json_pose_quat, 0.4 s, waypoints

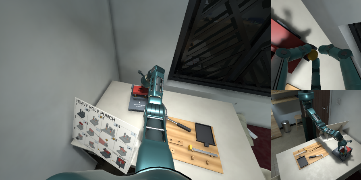R 684 308 154, 54 11 -83, 57 -78 27, 22, tips 0 -20 152, 14 8 152, -20 11 152. Base. Head 34 46. Camera 97 46 742, 58 39 -71, 56 -83 0
{"arm": {"position": [0.684, 0.308, 0.154], "rotation": [0.046, 0.898, 0.332, 0.286], "gripper": 0.022, "thumb": [0.000, -0.020, 0.152], "index": [0.014, 0.008, 0.152], "middle": [-0.020, 0.011, 0.152]}, "base": [0.000, 0.000, 0.000], "head": [0.596, 0.794]}

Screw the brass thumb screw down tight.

{"arm": {"position": [0.684, 0.305, 0.154], "rotation": [0.127, 0.954, 0.075, 0.262], "gripper": 0.000, "thumb": [0.000, -0.006, 0.147], "index": [0.002, 0.001, 0.145], "middle": [-0.001, 0.000, 0.143]}}
